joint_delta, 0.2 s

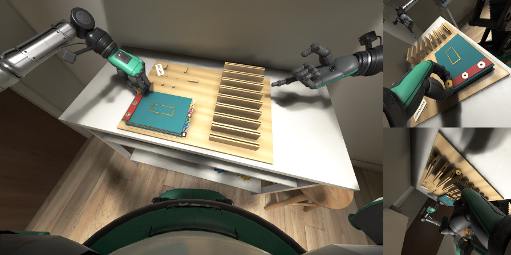R joints 25 65 -10 90 -49 79 -76, 499 -279 198, 19 95 26, 3 26 -97, 56, tips 17 21 106, 27 143 97, 6 40 64, -10 38 59, -21 38 54. L joints 73 51 -65 81 111 -85 -79, 506 209 69, -1 0 -100, 25 97 -1, 17, tips 15 -31 124, 24 -63 126, 6 -62 125, -10 -42 56, -22 -42 51. Torso joints 233. Base. Head 1 52. Camera 132 1 447, 49 2 -87, 2 -100 0

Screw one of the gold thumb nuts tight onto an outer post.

R499500500502500499501500i500500500m500500501r500500500l501500500 L530426487406487368333485t501489497i499507498m500507498r500500500l501500500 B500500500 E500500
